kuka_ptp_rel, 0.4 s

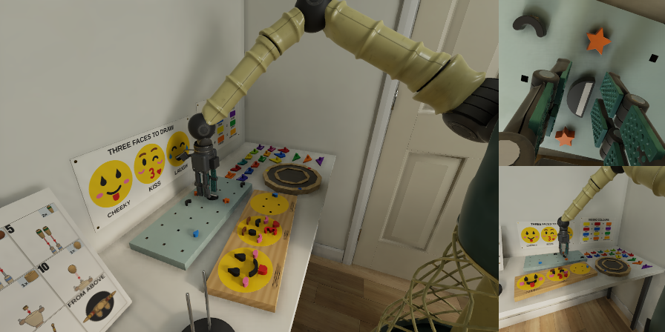R joints 129 35 8 90 -42 -44 42, 777 -482 61, 0 0 -100, -54 -84 0, 33. Torso joints 569. Base. Camera 751 277 510, -15 -89 -43, -99 16 0

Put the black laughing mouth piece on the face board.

PTP_REL {A1 -1.21, A2 -0.09, A3 0.03, A4 -0.36, A5 0.05, A6 0.91, A7 -0.11}
